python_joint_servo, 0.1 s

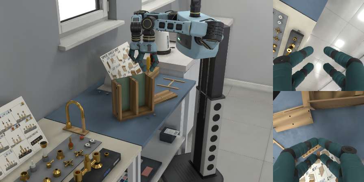R joints 83 57 -85 129 -93 92 -114, 368 -175 1128, -1 -1 -100, 100 9 -1, 0, tips 19 -7 130, 19 6 130, -19 10 131, -19 -10 131. L joints 136 58 -124 103 -78 94 -158, 474 326 1271, 8 18 -98, -96 28 -3, 18, tips 19 17 131, 19 -17 131, -19 -17 131, -19 17 131. Torso joints 872. Base. Camera 1009 1744 1869, -29 -86 -43, -95 32 0
right.servo_j([1.448, 1.000, -1.479, 2.244, -1.627, 1.614, -1.995])
right.gripper.move(0.000)
right.move_thumb(0.019, -0.007, 0.130)
right.move_index(0.019, 0.006, 0.130)
right.move_middle(-0.019, 0.010, 0.131)
right.move_ring(-0.019, -0.010, 0.131)
left.servo_j([2.370, 1.005, -2.160, 1.794, -1.354, 1.641, -2.764])
left.gripper.move(0.018)
left.move_thumb(0.019, 0.017, 0.131)
left.move_index(0.019, -0.017, 0.131)
left.move_middle(-0.019, -0.017, 0.131)
left.move_ring(-0.019, 0.017, 0.131)
torso.move(0.872)
base.move(0.000, 0.000, 0.000)

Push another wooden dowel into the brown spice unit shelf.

right.servo_j([1.456, 0.723, -1.484, 2.053, -1.647, 1.623, -1.938])
right.move_thumb(0.019, -0.005, 0.129)
right.move_index(0.019, 0.003, 0.129)
right.move_middle(-0.019, 0.004, 0.129)
right.move_ring(-0.019, -0.004, 0.129)
left.servo_j([2.371, 1.007, -2.160, 1.794, -1.353, 1.641, -2.765])
left.gripper.move(0.017)
left.move_thumb(0.019, 0.016, 0.131)
left.move_middle(-0.019, -0.017, 0.132)
